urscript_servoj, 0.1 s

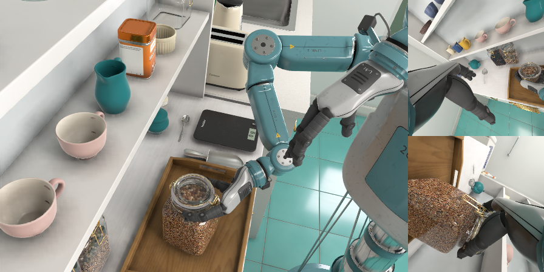R joints 90 42 -123 113 -7 -76 40, 560 -250 176, 68 -66 -34, 70 72 0, 95, tips 15 -10 123, 23 99 126, 6 100 126. L joints 124 0 -81 73 82 -97 72, 471 -56 487, 0 0 -100, -100 0 0, 96, tips 15 12 123, 21 -106 124, 4 -106 125. Torso joints 430. Camera 873 180 857, -44 -60 -67, -85 52 9
servoj([1.5763, 0.7298, -2.1409, 1.9790, -0.1265, -1.3225, 0.7002]) # right
rq_move(3) # right
set_thumb([0.015, -0.010, 0.123]) # right
set_index([0.023, 0.099, 0.126]) # right
set_middle([0.006, 0.100, 0.126]) # right
servoj([2.1686, 0.0084, -1.4149, 1.2818, 1.4328, -1.6905, 1.2579]) # left
rq_move(0) # left
set_thumb([0.015, 0.012, 0.123]) # left
set_index([0.021, -0.106, 0.124]) # left
set_middle([0.004, -0.106, 0.125]) # left
set_torso([0.430])

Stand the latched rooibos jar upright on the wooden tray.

servoj([1.5509, 0.7242, -2.1407, 1.9676, -0.1501, -1.3281, 0.7093]) # right
rq_move(42) # right
set_thumb([0.010, 0.031, 0.124]) # right
set_index([0.020, 0.068, 0.127]) # right
set_middle([0.006, 0.082, 0.126]) # right
servoj([2.1696, 0.0130, -1.4136, 1.2920, 1.4338, -1.6923, 1.2637]) # left
